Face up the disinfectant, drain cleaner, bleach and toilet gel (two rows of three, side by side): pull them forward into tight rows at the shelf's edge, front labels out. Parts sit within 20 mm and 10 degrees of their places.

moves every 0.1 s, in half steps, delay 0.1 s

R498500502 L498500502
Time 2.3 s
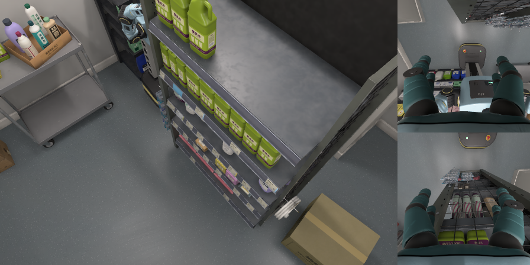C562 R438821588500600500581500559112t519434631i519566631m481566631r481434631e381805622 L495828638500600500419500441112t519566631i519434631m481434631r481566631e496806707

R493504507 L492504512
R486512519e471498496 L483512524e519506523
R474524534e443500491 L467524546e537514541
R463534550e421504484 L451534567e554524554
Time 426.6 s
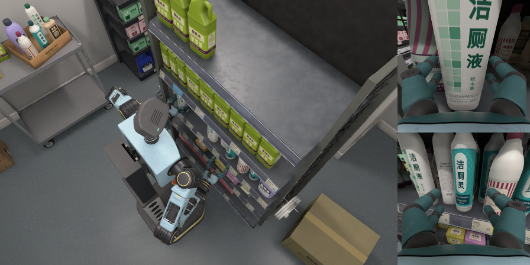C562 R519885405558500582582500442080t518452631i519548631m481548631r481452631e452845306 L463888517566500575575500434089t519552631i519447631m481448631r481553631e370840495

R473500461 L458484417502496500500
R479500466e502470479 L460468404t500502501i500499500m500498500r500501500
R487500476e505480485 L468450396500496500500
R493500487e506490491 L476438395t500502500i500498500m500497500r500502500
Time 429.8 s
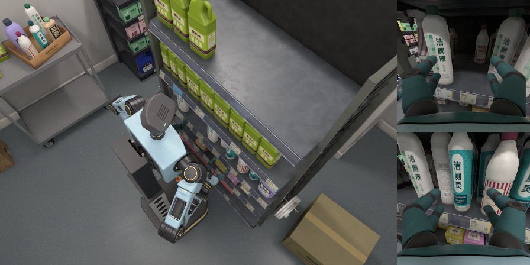C562 R521885404558499582582500442080t518452631i519548631m481548631r481452631e459838308 L459874479563499578578500437093t519555631i519445631m481445631r481555631e373851487

hold
hold
hold
hold
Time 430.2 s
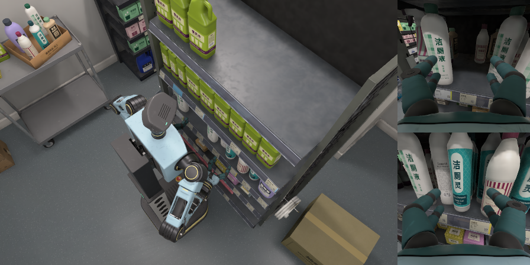C562 R521885405558500582582500442080t518452631i519548631m481548631r481452631e459838308 L460874479563500578578500437093t519555631i519445631m481445631r481555631e373851487

hold
hold
R500506500e500506500 L500506500e500506500
R500518500e500518500 L500518500e500518500
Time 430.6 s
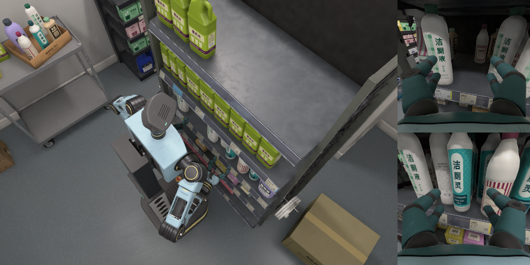C562 R521885405558500582582500442080t518452631i519548631m481548631r481452631e459838308 L460874479563500578578500437093t519555631i519445631m481445631r481555631e373851487

R500530500e500530500 L500528500e500530500
R500530500e500532500 L502530500e500532500
hold
L500510500
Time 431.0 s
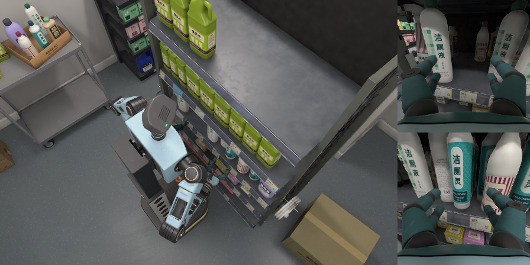C562 R521889405558500582582500442080t518452631i519548631m481548631r481452631e459842308 L460878479563500578578500437093t519555631i519445631m481445631r481555631e373855487

hold
R502502500
hold
hold
L505500503
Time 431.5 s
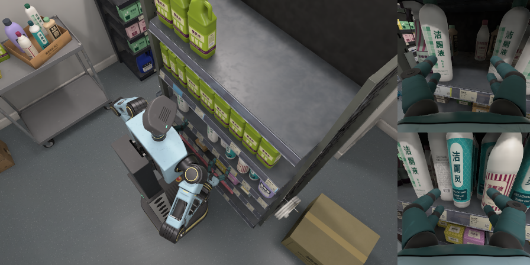C562 R521890404558500582582500442080t518452631i519548631m481548631r481452631e459843308 L460879479563500578578500437093t519555631i519445631m481445631r481555631e373856487

L521500514500498500500
L542500526500494500500
L568500543500490500500
L588498559500486500500
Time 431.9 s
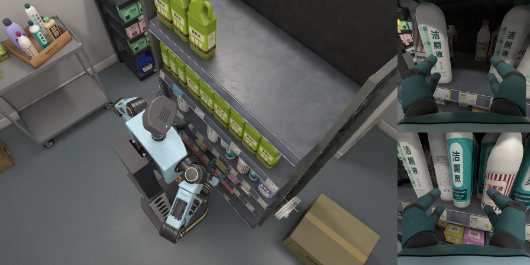C562 R521890404558500582582500442080t518452631i519548631m481548631r481452631e459843308 L464879482561499579579500439093t519555631i519445631m481445631r481555631e374857487

L601498573498484500500
L607498584498482500500e577544498
L607496592498482500500e582538503
L602496599498482500500e586532509
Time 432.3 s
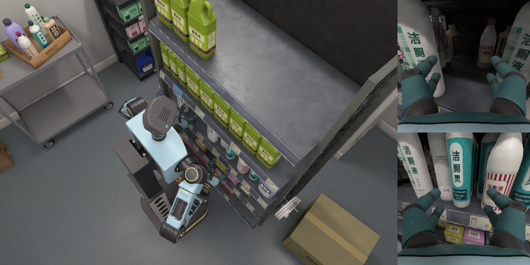C562 R521890404558500582582500442080t518452631i519548631m481548631r481452631e459843308 L479879493554499584584500446093t519555631i519445631m481445631r481555631e384865485

L598496606498482500500e582524512
L590496610498482500500
L585496613498484500500
L578496612498484500500
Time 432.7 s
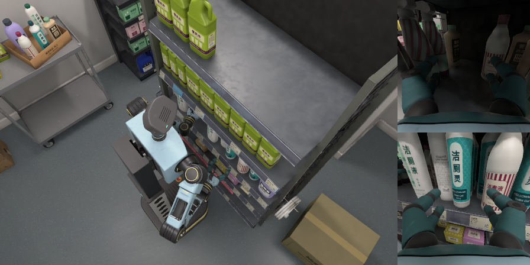C562 R522890404558500582582500442080t518452631i519548631m481548631r481452631e459843308 L495878510544499590590500456093t519555631i519445631m481445631r481555631e397869487

L569498606498486500500
L559498596498488500500e565496517
L545498579498490500500
L533498561498492500500
